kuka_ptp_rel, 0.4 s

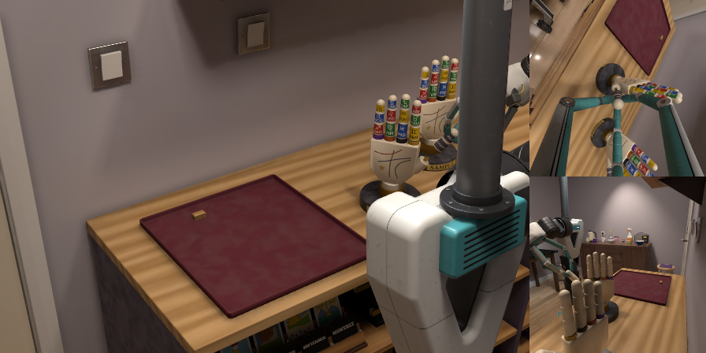R joints 139 118 -102 133 102 -84 17, 423 -470 198, 55 32 -77, 83 -6 56, 16, tips 0 -14 197, 12 7 198, -14 7 198. Torso joints 264. Base. Camera -454 647 873, 71 -51 -49, -59 -81 -1

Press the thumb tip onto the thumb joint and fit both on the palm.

PTP_REL {A1 0.07, A2 0.10, A3 -0.18, A4 -0.01, A5 -0.11, A6 0.04, A7 -0.11}
GRIP(1.2)
